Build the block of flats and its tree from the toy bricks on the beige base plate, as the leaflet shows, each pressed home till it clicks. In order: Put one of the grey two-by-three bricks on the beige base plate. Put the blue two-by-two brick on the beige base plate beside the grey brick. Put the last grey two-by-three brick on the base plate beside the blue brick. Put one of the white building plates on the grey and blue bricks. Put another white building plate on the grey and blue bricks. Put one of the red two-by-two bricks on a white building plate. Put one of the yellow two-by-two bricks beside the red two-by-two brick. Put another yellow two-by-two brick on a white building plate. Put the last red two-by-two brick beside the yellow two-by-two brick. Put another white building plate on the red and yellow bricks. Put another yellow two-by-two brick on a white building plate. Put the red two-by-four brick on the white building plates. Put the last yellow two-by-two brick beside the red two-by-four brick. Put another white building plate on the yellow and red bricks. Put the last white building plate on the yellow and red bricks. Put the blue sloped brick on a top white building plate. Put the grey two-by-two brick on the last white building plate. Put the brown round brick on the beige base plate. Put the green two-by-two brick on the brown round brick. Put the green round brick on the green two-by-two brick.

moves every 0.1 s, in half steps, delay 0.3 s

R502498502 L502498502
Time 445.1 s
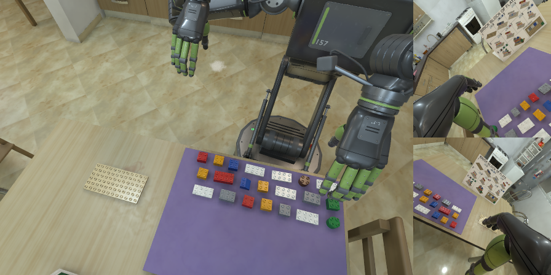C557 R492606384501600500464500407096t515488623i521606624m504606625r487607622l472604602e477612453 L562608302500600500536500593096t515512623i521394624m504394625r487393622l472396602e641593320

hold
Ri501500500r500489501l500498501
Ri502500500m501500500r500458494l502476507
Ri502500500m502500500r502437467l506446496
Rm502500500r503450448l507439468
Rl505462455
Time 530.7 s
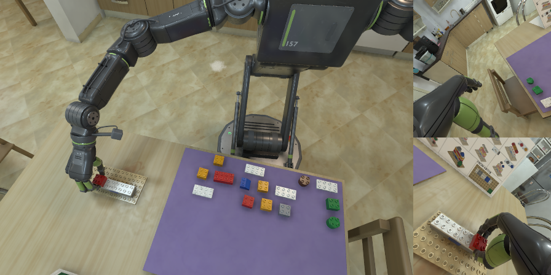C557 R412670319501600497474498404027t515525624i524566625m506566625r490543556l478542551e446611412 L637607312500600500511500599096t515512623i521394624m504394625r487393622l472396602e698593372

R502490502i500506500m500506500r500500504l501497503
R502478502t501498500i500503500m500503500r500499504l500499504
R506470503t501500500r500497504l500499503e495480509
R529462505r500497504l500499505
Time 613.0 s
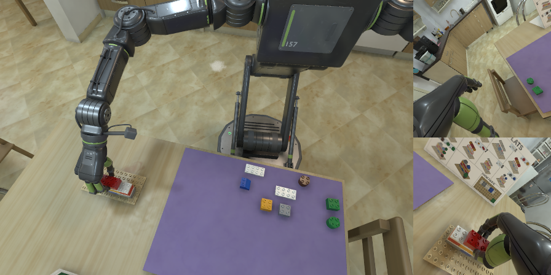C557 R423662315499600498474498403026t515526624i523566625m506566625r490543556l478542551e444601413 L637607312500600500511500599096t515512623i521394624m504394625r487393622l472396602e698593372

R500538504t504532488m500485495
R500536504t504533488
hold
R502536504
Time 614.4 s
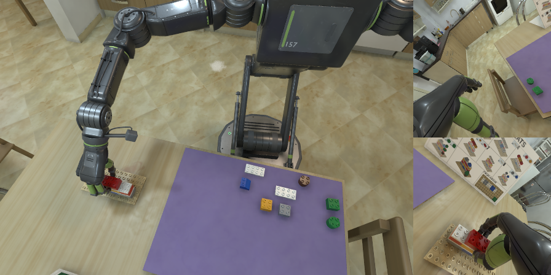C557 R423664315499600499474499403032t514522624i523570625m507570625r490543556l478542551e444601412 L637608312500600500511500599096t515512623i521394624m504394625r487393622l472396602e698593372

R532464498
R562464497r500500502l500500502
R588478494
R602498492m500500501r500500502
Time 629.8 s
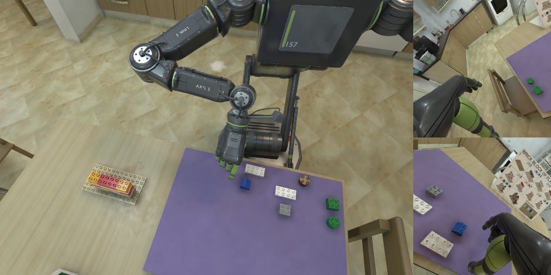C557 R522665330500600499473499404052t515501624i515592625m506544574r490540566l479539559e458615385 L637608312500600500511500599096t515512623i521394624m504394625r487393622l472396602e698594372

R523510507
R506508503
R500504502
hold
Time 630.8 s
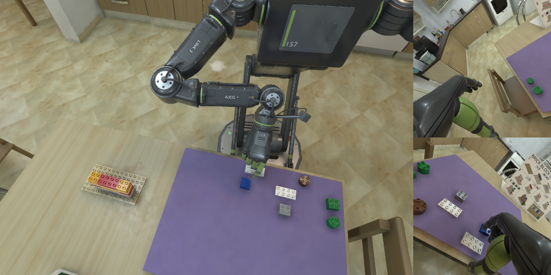C557 R539670333500600500472500404052t515501624i515592625m506544574r490540566l479539559e471623374 L637608312500600500511500599096t515512623i521394624m504394625r487393622l472396602e698593372

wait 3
R501504508
R504510514
R504522514502500498500
R503532510
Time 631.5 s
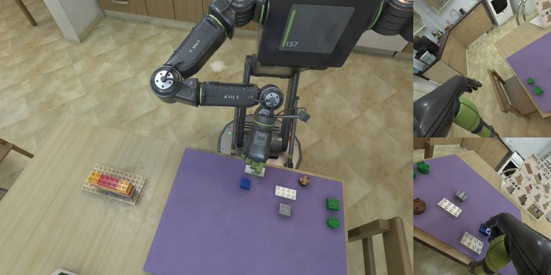C557 R539670334500600500472500404052t515501624i515592625m506544574r490540566l479539559e470623374 L637608312500600500511500599096t515512623i521394624m504394625r487393622l472396602e698593372

R501530506
R498520504e500504502
R499508506
R501500508
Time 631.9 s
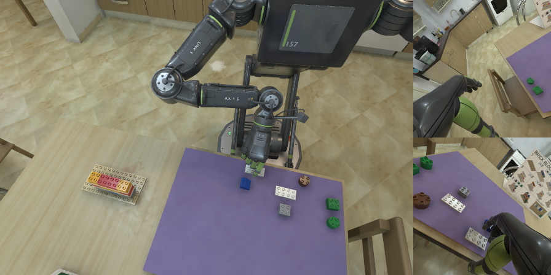C557 R540675336500600501472501404052t515501624i515592625m506544574r490540566l479539559e471625375 L637608312500600500511500599096t515512623i521394624m504394625r487393622l472396602e698593372

R504498516
R504498520
R502498518
R501496512
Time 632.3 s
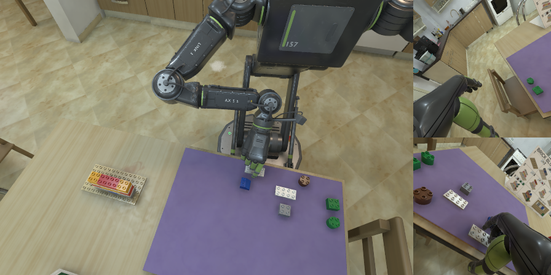C557 R540678337500600501472501404052t515501624i515592625m506544574r490540566l479539559e471626376 L637608312500600500511500599096t515512623i521394624m504394625r487393622l472396602e698593372

R501490506
R500480502t500502499i500496497
R497470492t501509494i500488485
R494464485t501513485i501487483
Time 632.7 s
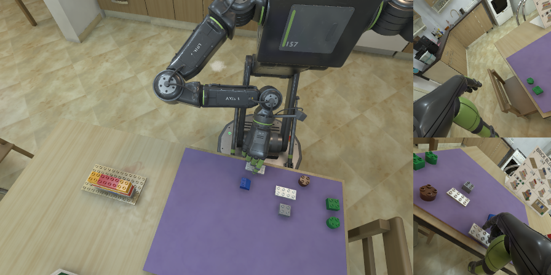C557 R541677340500600500472501404052t515501624i515592625m506544574r490540566l479539559e471627376 L637608312500600500511500599096t515512623i521394624m504394625r487393622l472396602e698593372

R492474481t501511484i502490487
R492488483t501509488i502491495
R495494489t500509495i500497499
Rt500504499
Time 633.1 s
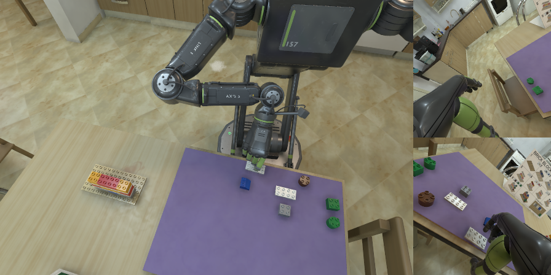C557 R540672338500600500472501404035t516511618i515579612m506544574r490540566l479539559e471625375 L637608312500600500511500599096t515512623i521394624m504394625r487393622l472396602e698593372

Rt500506499i500496498m500500499r500500498l500500499
Rt500501500i500497500m500500501r500500499l500500501
Rt500501500m500500501l500500501
R498500502t500501500i500498500m501500500l500501500
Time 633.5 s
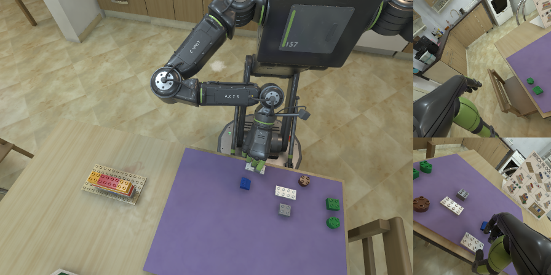C557 R540670335501600501473501404022t516522606i516573608m506544574r490540566l479539559e471624375 L637608312500600500511500599096t515512623i521394624m504394625r487393622l472396602e698593372

R498504502498500500500t500499500i500499500r500500501
R496510500t501504498i501494498m500500498r500500499l500500499
R492520501496500502500t501500500i500501500m499500500r500500501l500500501e496502504
R488530501496500502500e497502506
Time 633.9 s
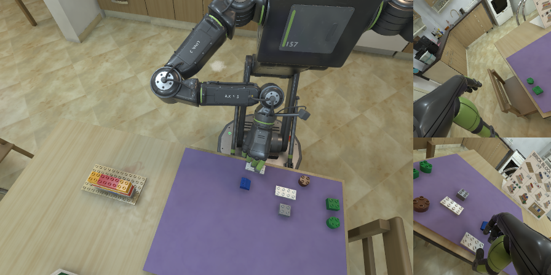C557 R539670336501600501472501404018t516524606i517570607m506544574r490540565l479539560e471624375 L637608312500600500511500599096t515512623i521394624m504394625r487393622l472396602e698593372

R492534499t500498501m500500501r500500501e497510510
R494536501i500501501e499514510
R498526502
R498514502t500506500i500495500
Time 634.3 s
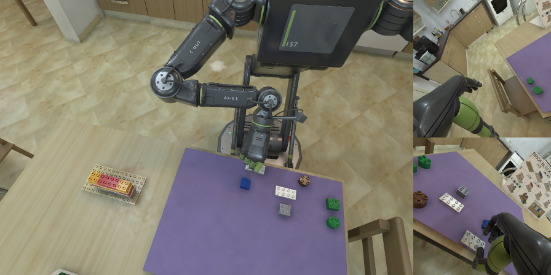C557 R538676335499600498472498404017t517525606i517569607m506544574r490540566l478539560e470625376 L637608312500600500511500599096t515512623i521394624m504394625r487393622l472396602e698593372

R500508502t500507500i500497500
Rt500504499i500496499m500500499r500500498l500500499
R500504502t500506500i500495500m500500501r500500499
Rt500501501i500498501m500500501
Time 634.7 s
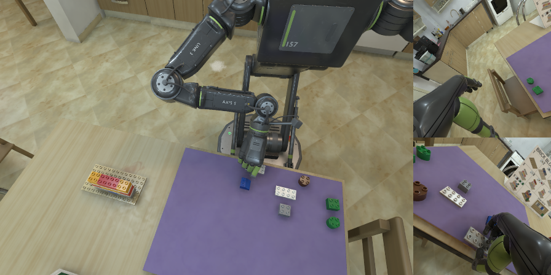C557 R537681335499600498472498404016t517525606i517569608m506544574r490540566l478539560e470627377 L637608312500600500511500599096t515512623i521394624m504394625r487393622l472396602e698593372

Rt500500499i500498499m500500499
Rt501500498i501496498m500500497r500501498l501500498
Rt501503498i501494498m500500497r500500497
Rt501504499m500500497r500500497l501500497
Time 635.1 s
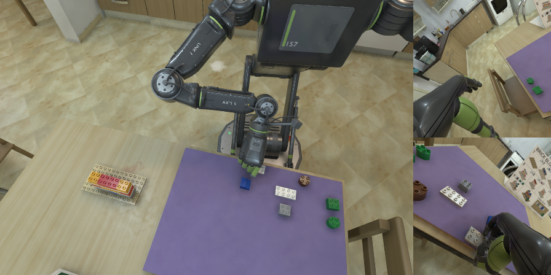C557 R537681335499600498472498404010t517530607i517566608m506543574r490540565l478539559e470627377 L637607312500600500511500599096t515512623i521394624m504394625r487393622l472396602e698593372

Rt501505499i501494499m500500497r500500497
R498500504t501506498i501493498m500500497l500500498
R498496504
R496486504t501507497i501492497m500500497r500501498l500501498
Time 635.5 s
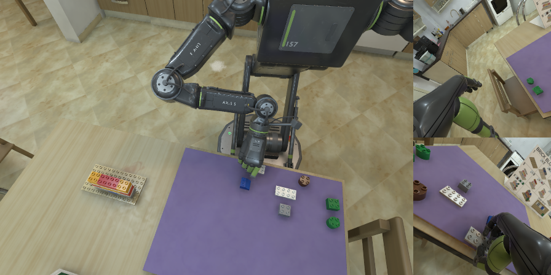C557 R537681335499600498472498404011t517529606i518565607m506544570r490540562l479539556e470627377 L637608312500600500511500599096t515512623i521394624m504394625r487393622l472396602e698593372

R482456500t500508497i501491497r500501498
R461434496t500509496m500500497r500501498l500501498
R433446492t500510496i502490496m500501498r499501498l500501498
R408470489498498500500e431450564
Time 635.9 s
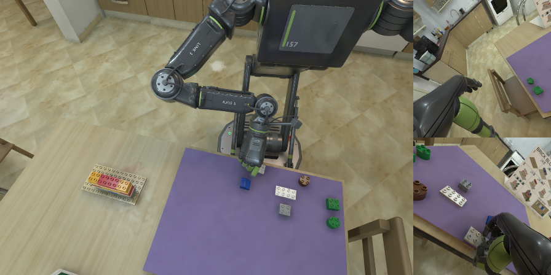C557 R537679335499600498473498404011t518529606i518565607m506544567r490541560l479540554e468625378 L637608312500600500511500599096t515512623i521394624m504394625r487393622l472396602e698593372

R396482488t501511495i502489495m500501498r500501498l500501498e429446579
R396486488500498498500e439448582
R396486486
R398486486
